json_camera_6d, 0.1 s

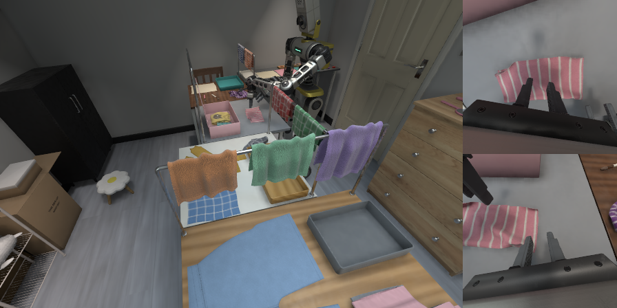R 233 -479 1701, -62 63 47, -31 -75 58, 29. L 161 -400 1593, 2 77 64, 26 -62 74, 29. Base. Camera 1583, -6 -77 -64
{"right": {"position": [0.233, -0.479, 1.701], "rotation": [-0.719, -0.213, -0.661, -0.313, -0.750, 0.582], "gripper": 0.029}, "left": {"position": [0.161, -0.400, 1.593], "rotation": [-0.965, -0.147, 0.215, 0.259, -0.620, 0.741], "gripper": 0.029}, "base": [0.000, 0.000, 0.000]}

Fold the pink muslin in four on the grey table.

{"right": {"position": [0.237, -0.473, 1.703], "rotation": [-0.727, -0.333, -0.600, -0.214, -0.721, 0.659], "gripper": 0.029}, "left": {"position": [0.161, -0.410, 1.613], "rotation": [-0.989, -0.063, 0.136, 0.145, -0.637, 0.757], "gripper": 0.029}, "base": [0.000, 0.000, 0.000]}
